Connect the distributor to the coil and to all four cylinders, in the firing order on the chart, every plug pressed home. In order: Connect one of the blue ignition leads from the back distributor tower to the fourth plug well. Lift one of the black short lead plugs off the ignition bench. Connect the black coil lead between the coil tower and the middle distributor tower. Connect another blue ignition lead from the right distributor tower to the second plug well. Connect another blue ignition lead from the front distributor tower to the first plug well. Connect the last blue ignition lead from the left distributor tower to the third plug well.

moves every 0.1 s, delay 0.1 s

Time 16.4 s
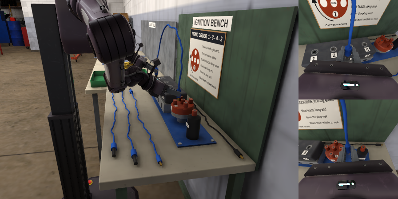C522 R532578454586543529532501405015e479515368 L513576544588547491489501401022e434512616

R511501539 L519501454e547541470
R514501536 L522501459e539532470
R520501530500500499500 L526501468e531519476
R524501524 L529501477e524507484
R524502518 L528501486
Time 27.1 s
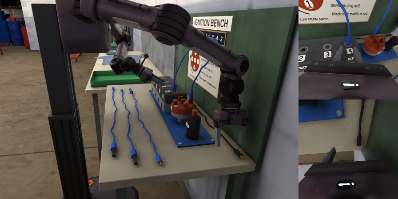C522 R576614410504598479599500517082e515508400 L521587518588546490489499401032e458537597

R507512502
R505513501
R501513501
R498513500
R498512500
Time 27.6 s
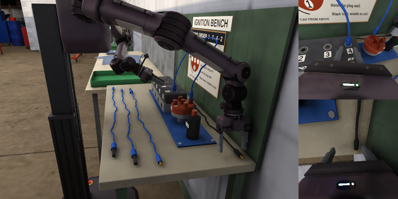C522 R579621411503598479599500517085e517513407 L522587518588546490489499401032e458537597

R498509500
R499505501
R499501501
R498500500
R498499500500500500460
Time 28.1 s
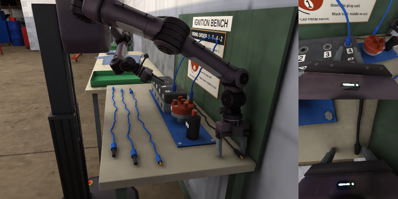C522 R580626411503598480599500517085e517516410 L521587518588546490489499401032e458537597

R498499500500500500460
R498499500500500500460
hold
hold
R498498501500500500460
R498499501500500499460
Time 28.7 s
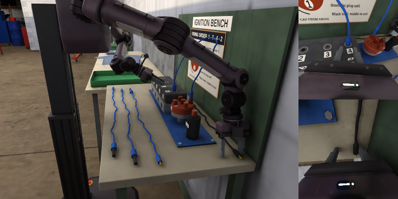C522 R580626411503598480599500517057e517516410 L521587518588546490489499401032e458537597

R498499500500500499460
R498498500500500500460
R498499500500500500473
hold
hold
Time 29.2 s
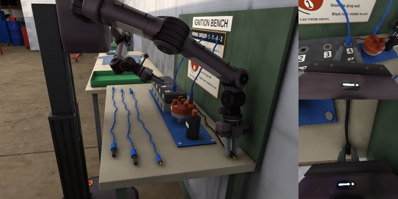C522 R579626411504598480599500517015e517516409 L521587518588546490489499401032e458537597

L499499500
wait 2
R498498500e503497505
R498496499e503494503 L499499500500500500503
R498491499 L498499500
R497487498501500499500 L497499499500500500504
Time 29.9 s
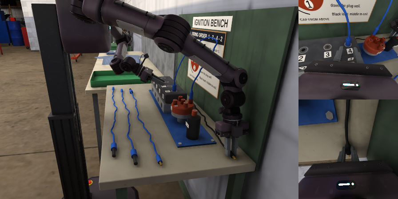C522 R579625411504598480599500517015e517514409 L521587518588546490489499401032e458537597

R497482499503501498500 L497499497500501500500
R497478498504501498500 L496498496500501500505
R498472498504501497500 L496498495500502499500
R497467498505501496500 L495498493
R497461499507501495500 L494498492500502500500
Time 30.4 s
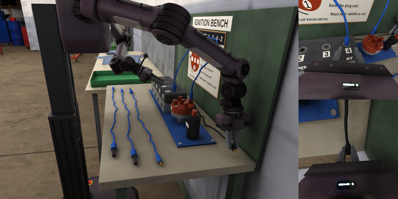C522 R579615410507599484599495516015e514507398 L520587516588546488487499401037e458538597

R498457499509501494500 L493497490500503500504e498503499
R499453500510501492500 L492497488500504499500
R499450501511502491500 L492497487500504499500
R499448502512502492500 L491497486499504499500
R500448503513501492500 L491496486499504499504
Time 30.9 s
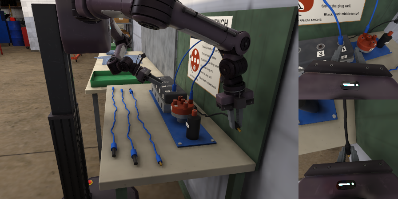C522 R578591409521598501597479511015e501496379 L517585510588545483482499402041e457540595

R500448504514501492500 L492496486500505500500
R499448505514502492500 L493497486500505500500
R499447506513501493500 L493497486500505499500
R498447507514501494500 L493496486500505499504
R498447508514501495500 L494496486500504499500
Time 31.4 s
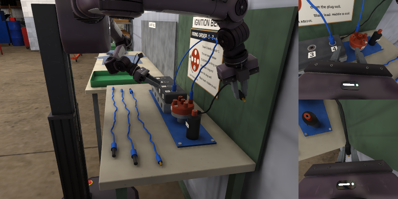C522 R579562411536590524593463501015e485492367 L514584502586544475473499404045e458542593

R497448508514500495500 L495497486500504499500
R497448510514499496500 L497497486500505500500
R496448511514499497500 L497496486500505500500
R495449513515498498500 L497496487499505499500
R494450514515497498500 L497496487499504499500e508499496
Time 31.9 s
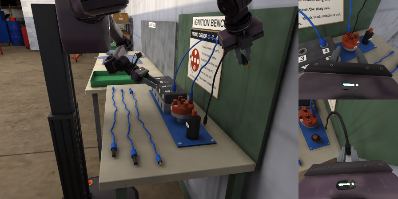C522 R578533415543578546589456490015e476490363 L512582494584544468465500406049e460544590

R493453516514497498500 L497496488500504500500
R492457517514496499500 L498497488500504500500
R491462518513494500500 L498497489500504499500
R491466518512494499500 L498497491500504499500
R491471517511494499500 L498498492500503500500
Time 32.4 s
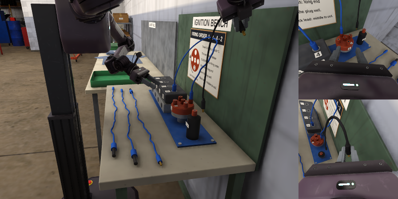C522 R574509423540561568589458485015e475489363 L511581487582542461457500410049e463544588

R491476517509494500500 L498498493500502500500
R492481515507494500500 L498498495500502499500
R492486513506495500500 L498498496499502499500
R493490511505496500500 L498498497
R494493509504497500500 L499498499500501500500
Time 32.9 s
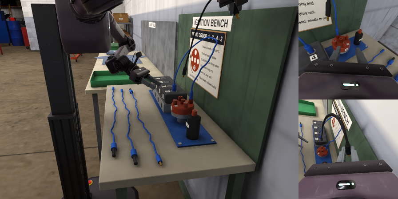C522 R571497431533550580591459488015e476488363 L511580483580542457453500412049e464544587

R496496506502498500500 L499499500
R497497503501498500500
R498498502501499500500 L498500500
hold
hold
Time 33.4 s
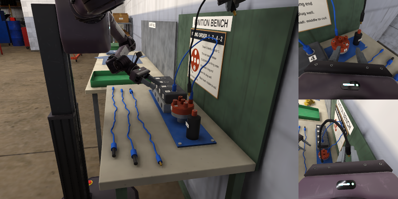C522 R569495434529546584591460490015e476488363 L511580482580542457453500412049e465543587

hold
hold
hold
R498499502
hold
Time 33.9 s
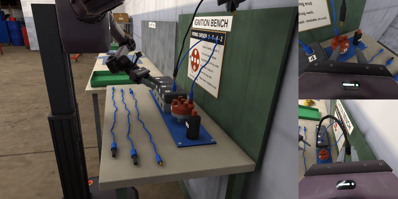C522 R569495434530546584591460490015e476489363 L511580482580542457452500412049e465543587

hold
hold
hold
hold
hold
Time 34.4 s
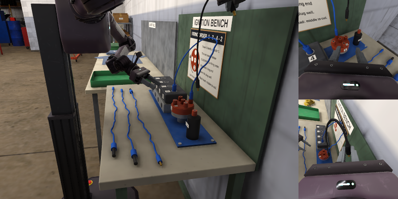C522 R569495434530546584591460490015e476489363 L511580482580542457453500412049e465543587

hold
hold
hold
hold
hold
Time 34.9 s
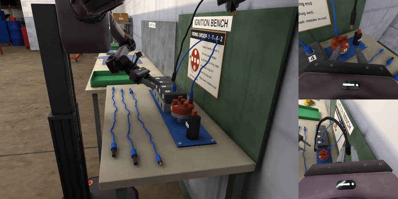C522 R569495434530546584591460490015e476489363 L511580482580542457453500412049e465543587

hold
hold
hold
hold
hold
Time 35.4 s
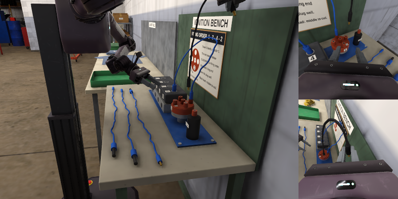C522 R569495434530546584591460490015e476489363 L511580482580542457453500412049e465543587

hold
hold
hold
hold
hold
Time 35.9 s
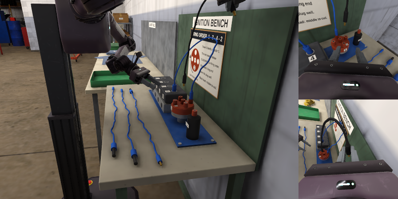C522 R569495434530546584591460490015e476489363 L511580482580542457453500412049e465543587

hold
hold
hold
hold
hold
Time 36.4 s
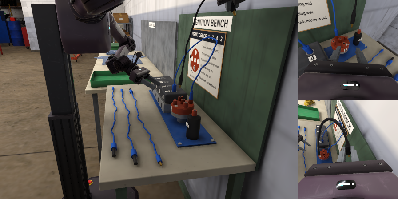C522 R569495434530546584591460490015e476489363 L511580482580542457453500412049e465543587

hold
hold
hold
hold
hold
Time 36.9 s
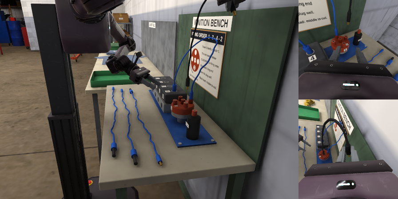C522 R569495434530546584591460490015e476489363 L511580482580542457453500412049e465543587

hold
hold
hold
hold
hold
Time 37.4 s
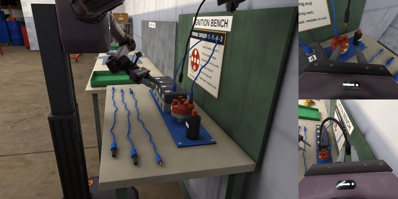C522 R569495434530546584591460490015e476489363 L511580482580542457453500412049e465543587

hold
hold
hold
hold
hold
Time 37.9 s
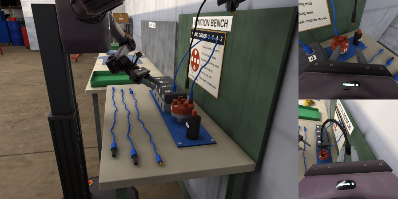C522 R569495434530546584591460490015e476489363 L511580482580542457453500412049e465543587

hold
hold
hold
hold
hold
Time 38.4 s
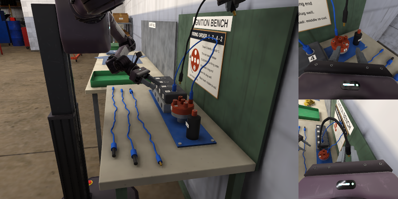C522 R569495434530546584591460490015e476489363 L511580482580542457453500412049e465543587

hold
hold
hold
hold
hold
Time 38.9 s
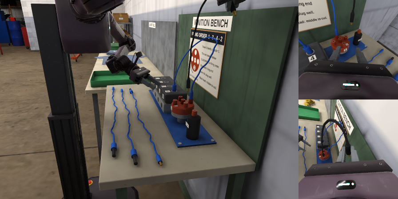C522 R569495434530546584591460490015e476489363 L511580482580542457453500412049e465543587

hold
hold
hold
hold
hold
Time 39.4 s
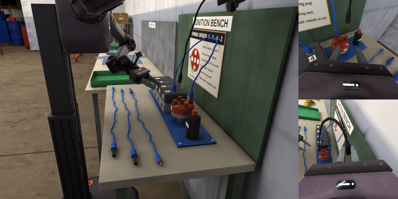C522 R569495434530546584591460490015e476489363 L511580482580542457453500412049e465543587

hold
hold
hold
hold
hold
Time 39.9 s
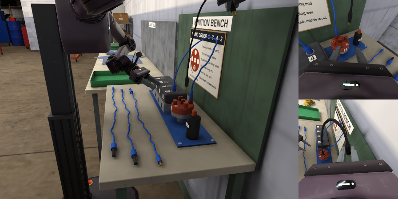C522 R569495434530546584591460490015e476489363 L511580482580542457453500412049e465543587

hold
hold
hold
hold
hold
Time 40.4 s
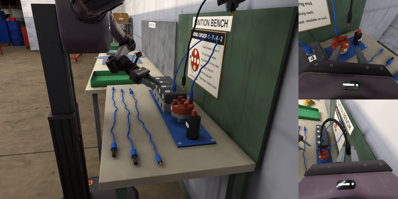C522 R569495434530546584591460490015e476489363 L511580482580542457453500412049e465543587

hold
hold
hold
hold
hold
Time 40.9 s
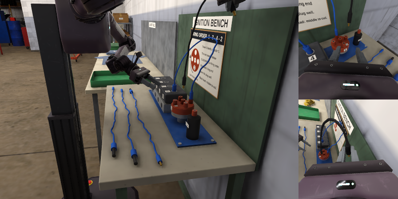C522 R569495434530546584591460490015e476489363 L511580482580542457453500412049e465543587

hold
hold
hold
hold
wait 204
L504496498500500500497
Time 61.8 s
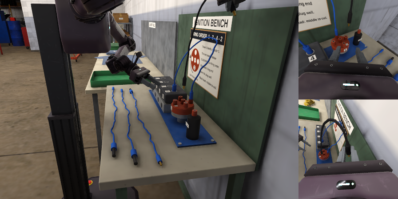C522 R569495434530546584591460490015e476489363 L511580482580542457453500412049e465543587

L510493495501499501492
L520489489502497501500
L529485484503496501495
L534482482504496502500
L535482482503496502500
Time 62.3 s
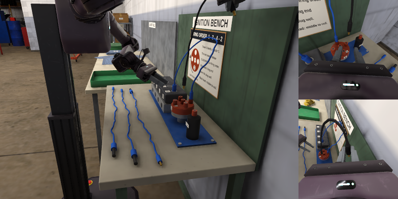C522 R569495434530546584591460490015e476489363 L522574476581545462456502410037e470544581

L531486485502497501500
L526491488502498501497
L521496490
L518499493
L512500495
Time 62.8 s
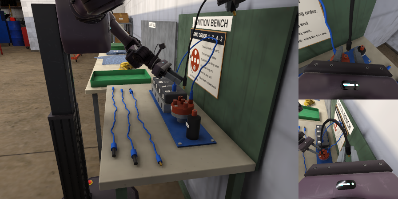C522 R569495434530546584591460490015e476489363 L538569468581548467460505408034e475545572

L507500497
L502499499
hold
hold
L498499501500500499466
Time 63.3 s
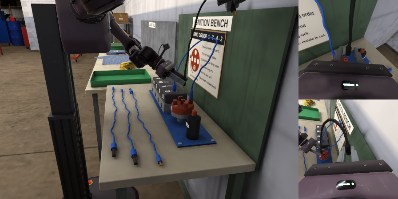C522 R569495434530546584591460490015e476489363 L542570467581548467460505408034e475546571

hold
L499499500500500500500
hold
hold
hold
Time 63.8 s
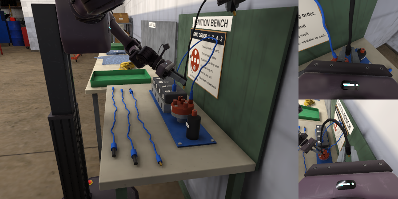C522 R569495434530546584591460490015e476489363 L542570467582548467460505408016e475546570

hold
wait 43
R498502502501501500500
R497507502502503500500 L498500502
R496516503503506500500 L498500503499499500500
R495524503504509500500 L499500504499499499500
